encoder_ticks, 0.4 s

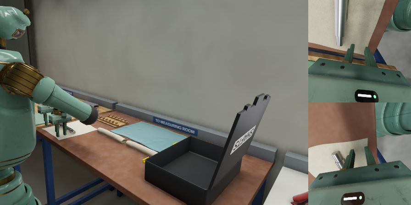R joints 61 4 -85 102 97 -122 46, 324 52 22, -1 0 -100, -100 0 1, 30. L joints 92 55 -114 131 91 -83 14, 335 220 41, 0 -1 -100, -100 0 0, 31. Torso joints 328. Base. Camera -206 -1066 509, 75 62 -24, 65 -76 4
2744,2096,1079,3214,3156,657,2572,30,3091,2677,746,3540,3087,1104,2208,31,328,0,0,2048

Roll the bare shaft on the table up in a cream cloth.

2739,2097,1078,3210,3146,662,2566,30,3060,2669,732,3530,3043,1107,2226,31,327,0,0,2048
